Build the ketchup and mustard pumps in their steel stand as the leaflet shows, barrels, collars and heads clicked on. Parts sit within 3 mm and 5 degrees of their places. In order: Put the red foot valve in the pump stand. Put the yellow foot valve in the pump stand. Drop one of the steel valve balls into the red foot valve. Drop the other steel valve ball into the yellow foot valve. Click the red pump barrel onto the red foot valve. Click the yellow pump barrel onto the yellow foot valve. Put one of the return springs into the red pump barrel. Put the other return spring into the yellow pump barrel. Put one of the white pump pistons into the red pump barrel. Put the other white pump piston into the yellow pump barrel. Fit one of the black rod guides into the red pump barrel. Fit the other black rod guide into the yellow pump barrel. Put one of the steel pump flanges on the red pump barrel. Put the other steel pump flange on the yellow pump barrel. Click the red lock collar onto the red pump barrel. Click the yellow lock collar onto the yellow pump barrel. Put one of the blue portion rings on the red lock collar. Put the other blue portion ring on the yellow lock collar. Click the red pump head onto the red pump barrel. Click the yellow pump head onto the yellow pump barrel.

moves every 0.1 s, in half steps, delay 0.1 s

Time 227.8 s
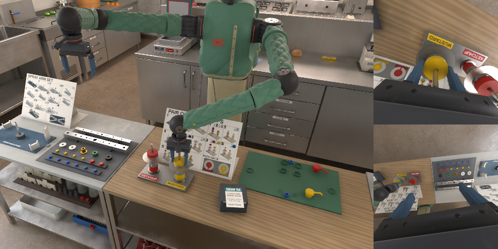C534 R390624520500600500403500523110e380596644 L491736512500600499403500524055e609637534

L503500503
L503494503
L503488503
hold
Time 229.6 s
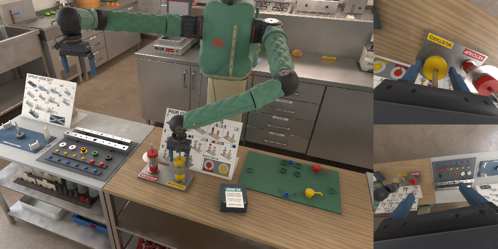C534 R390624520500600500403500523110e380596645 L491736512500600500403500524068e609637534

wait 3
L504478502
L504454502
L506424500500498500500e497466497
L515406500e504456495
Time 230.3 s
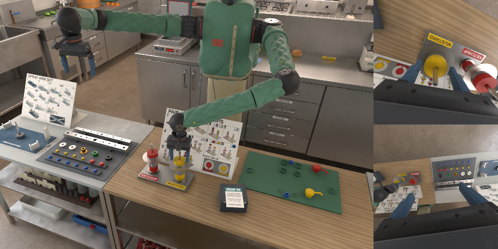C534 R390624520500600500403500523110e380596645 L491732512500600500403500524068e610635534

L532408496500494500500e519458495
L553426491500488500472e538470496
L575456485500482500500e555484498
L592490481500478500500e565502500
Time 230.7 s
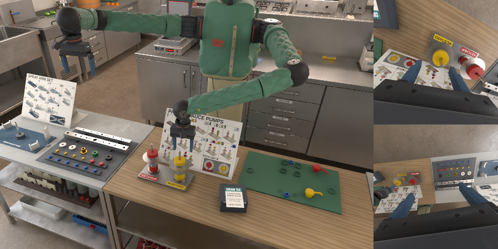C534 R390624520500600500403500523110e380596645 L497714511500600499402500519066e619624533

L604516477500476500500e572512503
L610534478502476501500e579524506
L610532478502476501500e576524509
L610540480501476498500e573530512
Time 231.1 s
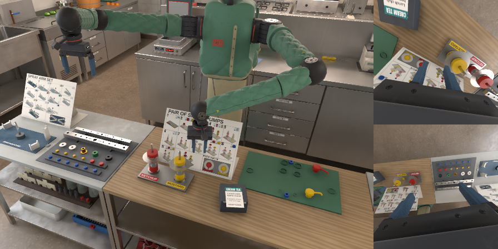C534 R390624520500600500403500523110e380596644 L517716506499600499400499503040e637623534

L609534477500474500500e572520514
L609540482500474500500e565526516
L610536480500474500500e564526517
L612538479500474500500e567522521
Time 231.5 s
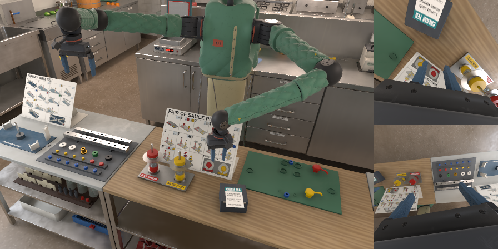C534 R390624520500600500403500523110e380596645 L540725502500600500401500484040e655627537

L610540480500476500500e563524521
L609536477500476500500e561524525
L606536478500476500500e555524524
L610538480500474500500e551518523
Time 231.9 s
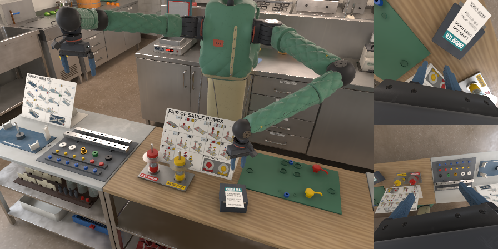C534 R390624520500600500403500523110e380596645 L562733497500600500406499467040e672630543

L612540480501474498500
L606534478500476500500
L608534479500476500500
L607538481500476500500e538516524
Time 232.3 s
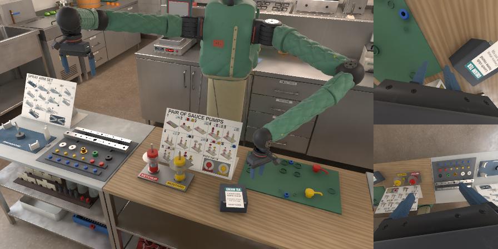C534 R390624520500600500403500523110e380597645 L585741492500600500413500450040e686632550

L610538480498474499500
L608538479498474499500
L599542484500478500500
L587538483500480500500e517522516
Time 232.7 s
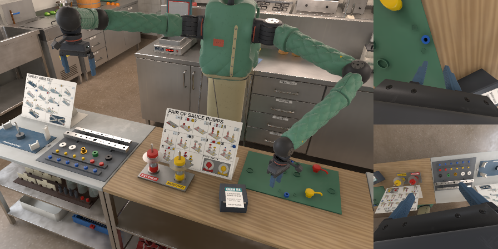C534 R390624520500600500403500523110e380596645 L607750488500600500424500435040e697635557

L560532490500486500500e504516506
L530522495
L511510500500498500500
hold
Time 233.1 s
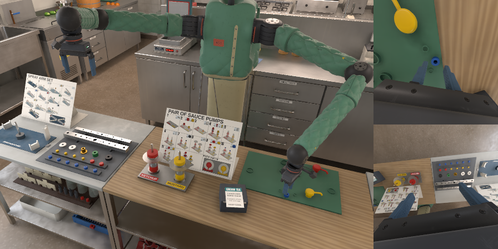C534 R390624520500600500403500523110e380596645 L620757485500600500431500428040e701638560

hold
hold
hold
L501514503
L501528503
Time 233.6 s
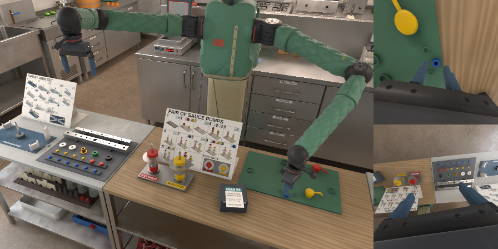C534 R390624520500600500403500523110e380596645 L620757485500600500431500427040e701638561

L501532503
L499524502
L499512502
L501502503
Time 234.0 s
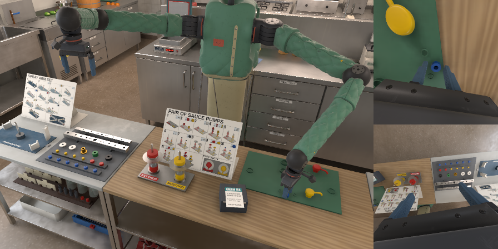C534 R390624520500600500403500523110e380596644 L620764485500600500431500427040e699641560

hold
L501498503498500499473
hold
L502498501500500500500
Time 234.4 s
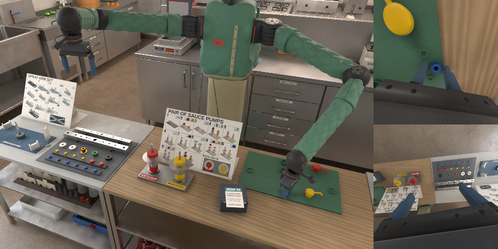C534 R390624520500600500403500523110e380596645 L620764485500600500431500427040e699641560

L502498501
hold
hold
hold
hold
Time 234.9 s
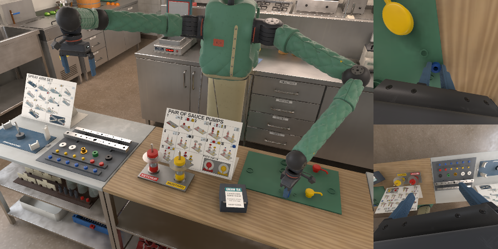C534 R390624520500600500403500523110e380596645 L620764485500600500431500427022e699642560

L497480503
L487462506500502500500e487488488
L459446511500508500500e481482484
L430442519500512500500e466484473
